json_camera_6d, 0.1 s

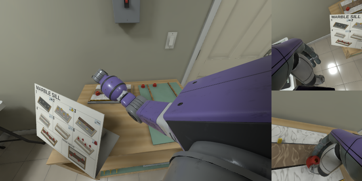R -150 5 723, 0 75 66, 56 -55 62, 22, tips 14 27 125, 24 64 125, 6 63 125, -10 43 56. L -557 12 33, 14 94 30, 30 25 -92, 30, tips 15 -24 125, 23 -69 125, 6 -69 125, -10 -40 66. Base. Head -49 41. Camera 534, 0 -75 -66
{"right": {"position": [-0.150, 0.005, 0.723], "rotation": [-0.827, -0.372, 0.422, 0.562, -0.547, 0.620], "gripper": 0.022, "thumb": [0.014, 0.027, 0.125], "index": [0.024, 0.064, 0.125], "middle": [0.006, 0.063, 0.125], "ring": [-0.010, 0.043, 0.056]}, "left": {"position": [-0.557, 0.012, 0.033], "rotation": [0.942, -0.220, 0.252, 0.304, 0.248, -0.920], "gripper": 0.030, "thumb": [0.015, -0.024, 0.125], "index": [0.023, -0.069, 0.125], "middle": [0.006, -0.069, 0.125], "ring": [-0.010, -0.040, 0.066]}, "base": [0.000, 0.000, 0.000], "head": [-0.847, 0.721]}

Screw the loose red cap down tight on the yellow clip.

{"right": {"position": [-0.149, 0.006, 0.722], "rotation": [-0.994, -0.070, 0.083, 0.108, -0.652, 0.751], "gripper": 0.028, "thumb": [0.013, 0.023, 0.124], "index": [0.024, 0.069, 0.125], "middle": [0.006, 0.069, 0.125], "ring": [-0.010, 0.043, 0.057]}, "left": {"position": [-0.557, 0.012, 0.033], "rotation": [0.943, -0.218, 0.252, 0.303, 0.248, -0.920], "gripper": 0.030, "thumb": [0.015, -0.024, 0.125], "index": [0.023, -0.069, 0.125], "middle": [0.006, -0.069, 0.126], "ring": [-0.010, -0.040, 0.066]}, "base": [0.000, 0.000, 0.000], "head": [-0.845, 0.721]}
